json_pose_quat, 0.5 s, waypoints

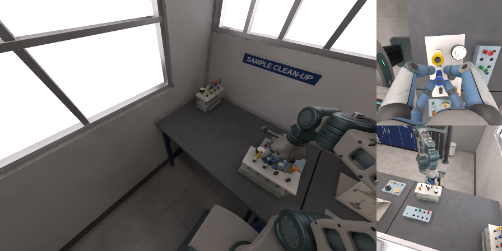R 427 105 215, 0 0 -100, 70 -71 0, 32, tips 0 -26 157, 26 0 157, 0 26 157, -26 0 157. Base. Camera -2 215 733, 49 44 -76, 67 -74 0
{"arm": {"position": [0.427, 0.105, 0.215], "rotation": [0.000, 0.926, 0.379, 0.000], "gripper": 0.032, "thumb": [0.000, -0.026, 0.157], "index": [0.026, 0.000, 0.157], "middle": [0.000, 0.026, 0.157], "ring": [-0.026, 0.000, 0.157]}, "base": [0.000, 0.000, 0.000]}

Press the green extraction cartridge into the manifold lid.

{"arm": {"position": [0.449, 0.100, 0.252], "rotation": [-0.001, 0.932, 0.361, 0.011], "thumb": [0.000, -0.025, 0.157], "ring": [-0.025, 0.000, 0.158]}}
